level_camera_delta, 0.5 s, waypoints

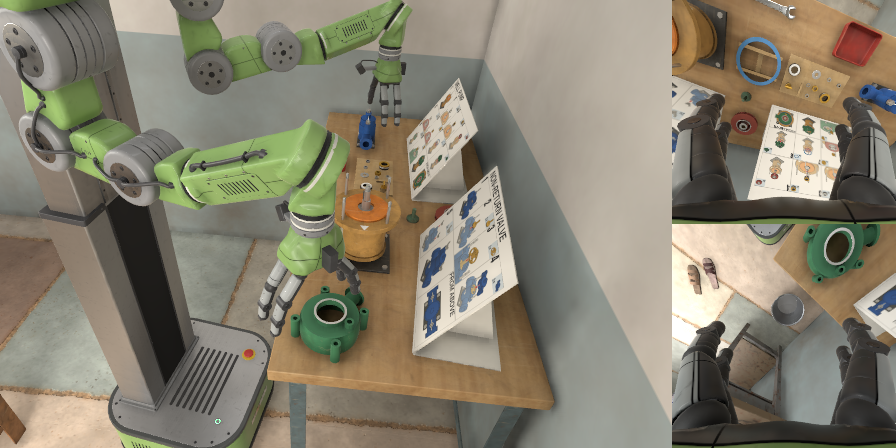R -13 529 475, 0 100 0, 81 0 59, 126, tips 18 -74 147, 18 74 147, -18 74 147, -18 -74 147. L 161 537 1210, 0 100 0, -20 0 98, 126, tips 18 74 147, 18 -74 147, -18 -74 147, -18 74 147. Base. Camera 836, 3 62 78, 100 -5 0

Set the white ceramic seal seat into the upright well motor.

R501500501500500500500i500500500m500500500r500500500 L501501501500500500500 B493602501
